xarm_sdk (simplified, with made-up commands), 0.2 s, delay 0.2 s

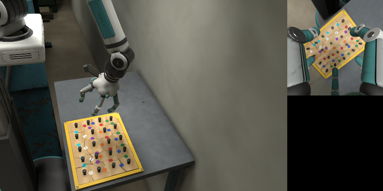R 338 -212 1109, -33 25 -91, 94 2 -34, 109, tips 0 -63 147, 59 -19 147, 37 50 146, -37 51 147, -59 -19 147. Base. Camera 219 -977 1751, 31 73 -62, 94 -32 9
arm.set_servo_cartesian([338.1, -212.5, 1108.8, -159.7, -13.9, 86.1])
arm.set_gripper_position(588)
arm.move_thumb(0.0, -63.1, 146.9)
arm.move_index(59.3, -19.3, 146.6)
arm.move_middle(36.6, 50.4, 146.4)
arm.move_ring(-36.9, 50.8, 146.6)
arm.move_little(-59.4, -19.1, 146.7)
base.move(0.0, 0.0, 0.0)

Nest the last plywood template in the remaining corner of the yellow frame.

arm.set_servo_cartesian([338.4, -213.3, 1109.0, -159.4, -14.3, 85.9])
arm.set_gripper_position(775)
arm.move_thumb(0.0, -82.2, 147.0)
arm.move_index(77.0, -24.7, 146.7)
arm.move_middle(48.0, 65.5, 146.6)
arm.move_ring(-48.1, 65.2, 146.8)
arm.move_little(-77.1, -25.5, 146.8)
